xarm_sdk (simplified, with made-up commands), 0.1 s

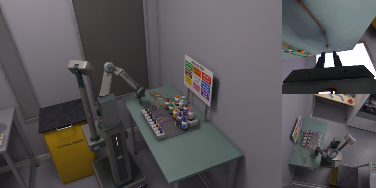R 177 -395 69, 69 -18 -70, 26 96 1, 25. Base. Camera -1606 340 1295, 78 -33 -53, -44 -89 -9
arm.set_servo_cartesian([177.0, -395.4, 68.9, 179.0, 45.3, 164.1])
arm.set_gripper_position(196)
base.move(0.0, 0.0, 0.0)

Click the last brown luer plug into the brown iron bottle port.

arm.set_servo_cartesian([176.3, -394.7, 61.8, 179.3, 45.3, 164.3])
